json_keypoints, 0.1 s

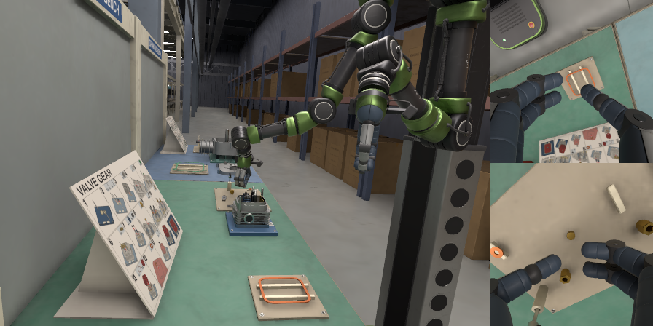R 504 -365 59, 0 0 -100, 49 87 0, 20, tips 0 -19 130, 12 18 131, -12 19 130. L 359 380 320, 0 0 -100, 50 87 0, 20, tips 0 19 145, 12 -18 146, -12 -18 147. Base. Camera 697 1004 437, -14 -97 -19, -99 13 6
{"right": {"points": [504.6, -365.4, 178.5, 494.4, -382.7, 58.5, 514.2, -347.7, 58.5], "thumb": [0.0, -18.8, 129.9], "index": [11.5, 18.2, 130.5], "middle": [-11.5, 18.5, 130.5]}, "left": {"points": [358.9, 379.9, 439.9, 369.2, 397.7, 320.0, 349.1, 363.1, 319.8], "thumb": [0.0, 19.1, 145.4], "index": [11.5, -17.9, 146.3], "middle": [-11.5, -18.2, 146.7]}, "base": [0.0, 0.0, 0.000]}

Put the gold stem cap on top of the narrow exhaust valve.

{"right": {"points": [504.7, -366.0, 173.7, 494.7, -383.3, 53.8, 514.4, -348.6, 53.7], "thumb": [0.0, -18.6, 129.0], "index": [11.5, 18.3, 130.3], "middle": [-11.5, 17.8, 129.8]}, "left": {"points": [358.8, 380.2, 439.8, 369.0, 397.9, 319.9, 349.1, 363.4, 319.7], "thumb": [0.0, 18.8, 145.6], "index": [11.5, -17.5, 146.4], "middle": [-11.5, -18.1, 146.7]}, "base": [0.1, 0.0, 0.000]}
